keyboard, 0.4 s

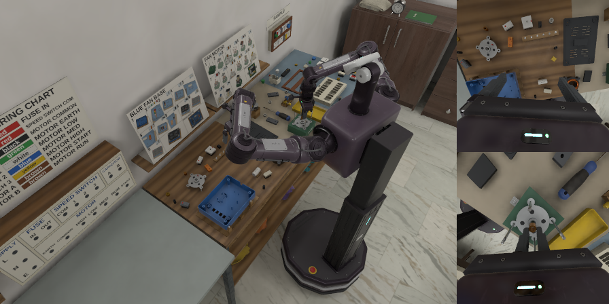R 358 1329 1407, -1 100 0, -12 0 99, 15. L -38 1157 1106, -12 98 16, 80 0 60, 110. Base. Camera 1440, -5 76 65, 100 6 0

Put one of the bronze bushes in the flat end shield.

R> f3 x15
